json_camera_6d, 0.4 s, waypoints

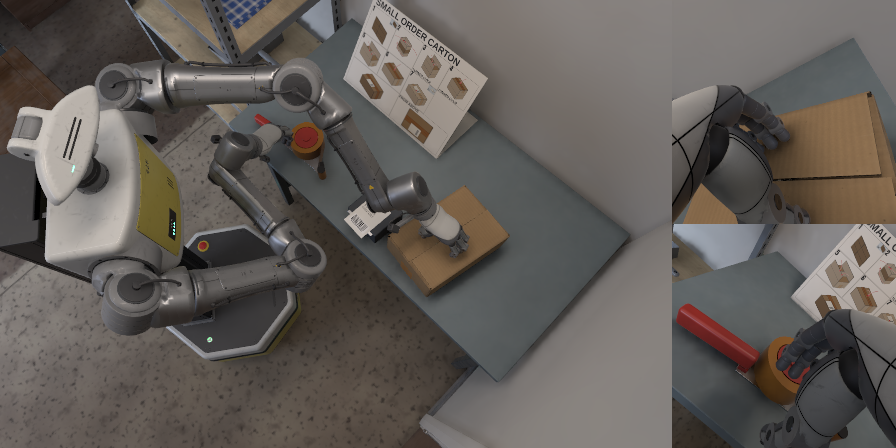R -185 -224 1423, 10 28 95, 58 -79 17, 57, tips 13 14 134, 25 87 136, 7 88 136, -11 88 131. L 273 53 1275, 9 34 94, -87 -44 24, 72, tips 11 -7 134, 25 -95 136, 6 -96 135, -11 -96 131. Base. Camera 1374, -7 -32 -95
{"right": {"position": [-0.185, -0.224, 1.423], "rotation": [-0.805, -0.541, 0.245, 0.585, -0.794, 0.168], "gripper": 0.057, "thumb": [0.013, 0.014, 0.134], "index": [0.025, 0.087, 0.136], "middle": [0.007, 0.088, 0.136], "ring": [-0.011, 0.088, 0.131]}, "left": {"position": [0.273, 0.053, 1.275], "rotation": [-0.490, 0.834, -0.254, -0.867, -0.437, 0.240], "gripper": 0.072, "thumb": [0.011, -0.007, 0.134], "index": [0.025, -0.095, 0.136], "middle": [0.006, -0.096, 0.135], "ring": [-0.011, -0.096, 0.131]}, "base": [0.000, 0.000, 0.000]}

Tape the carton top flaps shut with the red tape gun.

{"right": {"position": [-0.193, -0.308, 1.455], "rotation": [-0.792, -0.560, 0.244, 0.607, -0.766, 0.212], "gripper": 0.057, "thumb": [0.012, 0.014, 0.134], "index": [0.025, 0.087, 0.136], "middle": [0.007, 0.087, 0.135], "ring": [-0.011, 0.088, 0.131]}, "left": {"position": [0.273, 0.055, 1.283], "rotation": [-0.496, 0.829, -0.257, -0.864, -0.441, 0.243], "gripper": 0.069, "thumb": [0.011, -0.010, 0.134], "index": [0.025, -0.095, 0.136], "middle": [0.006, -0.093, 0.135], "ring": [-0.011, -0.096, 0.131]}, "base": [0.000, 0.000, 0.000]}
